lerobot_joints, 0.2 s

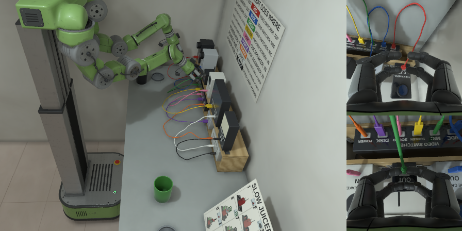R joints -43 24 41 26 -22 -66 -16, 675 175 163, 78 0 -62, 1 100 1, 6, tips 18 -11 131, 18 11 130, -18 6 130, -18 -6 130. L joints 26 -16 70 62 41 -108 -67, 559 396 189, 46 10 -88, -21 98 0, 11, tips 18 13 130, 18 -13 130, -18 -13 131, -18 13 131. Torso joints 802. Base. Camera 316 -1140 1070, 12 73 -68, 99 -8 9
{"right_j1.pos": -43.3, "right_j2.pos": 24.3, "right_j3.pos": 41.3, "right_j4.pos": 26.0, "right_j5.pos": -22.5, "right_j6.pos": -66.1, "right_j7.pos": -15.7, "right_grip.pos": 5, "right_thumb_x.pos": 17.8, "right_thumb_y.pos": -10.9, "right_thumb_z.pos": 130.7, "right_index_x.pos": 18.4, "right_index_y.pos": 11.3, "right_index_z.pos": 130.5, "right_middle_x.pos": -18.4, "right_middle_y.pos": 5.6, "right_middle_z.pos": 129.9, "right_ring_x.pos": -18.4, "right_ring_y.pos": -5.9, "right_ring_z.pos": 130.0, "left_j1.pos": 25.5, "left_j2.pos": -16.0, "left_j3.pos": 70.2, "left_j4.pos": 62.4, "left_j5.pos": 40.9, "left_j6.pos": -108.2, "left_j7.pos": -67.5, "left_grip.pos": 8, "left_thumb_x.pos": 18.3, "left_thumb_y.pos": 13.2, "left_thumb_z.pos": 130.1, "left_index_x.pos": 18.4, "left_index_y.pos": -13.3, "left_index_z.pos": 130.5, "left_middle_x.pos": -18.4, "left_middle_y.pos": -12.8, "left_middle_z.pos": 130.7, "left_ring_x.pos": -18.4, "left_ring_y.pos": 12.7, "left_ring_z.pos": 130.5, "t1.pos": 802.1, "forward.pos": 0.0, "left.pos": 0.0, "turn_left.pos": 0.0}

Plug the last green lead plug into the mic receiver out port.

{"right_j1.pos": -42.9, "right_j2.pos": 25.6, "right_j3.pos": 40.2, "right_j4.pos": 25.3, "right_j5.pos": -22.7, "right_j6.pos": -65.4, "right_j7.pos": -16.0, "right_grip.pos": 0, "right_thumb_x.pos": 18.0, "right_thumb_y.pos": -2.5, "right_thumb_z.pos": 125.7, "right_index_x.pos": 22.4, "right_index_y.pos": -3.3, "right_index_z.pos": 121.9, "right_middle_x.pos": -18.4, "right_middle_y.pos": -6.4, "right_middle_z.pos": 122.1, "right_ring_x.pos": -18.4, "right_ring_y.pos": 7.1, "right_ring_z.pos": 121.9, "left_j1.pos": 25.5, "left_j2.pos": -16.0, "left_j3.pos": 70.2, "left_j4.pos": 62.4, "left_j5.pos": 40.9, "left_j6.pos": -108.2, "left_j7.pos": -67.5, "left_grip.pos": 8, "left_thumb_x.pos": 18.3, "left_thumb_y.pos": 13.2, "left_thumb_z.pos": 130.1, "left_index_x.pos": 18.4, "left_index_y.pos": -13.0, "left_index_z.pos": 130.1, "left_middle_x.pos": -18.4, "left_middle_y.pos": -12.9, "left_middle_z.pos": 130.7, "left_ring_x.pos": -18.4, "left_ring_y.pos": 12.6, "left_ring_z.pos": 130.5, "t1.pos": 802.1, "forward.pos": 0.0, "left.pos": 0.0, "turn_left.pos": 0.0}
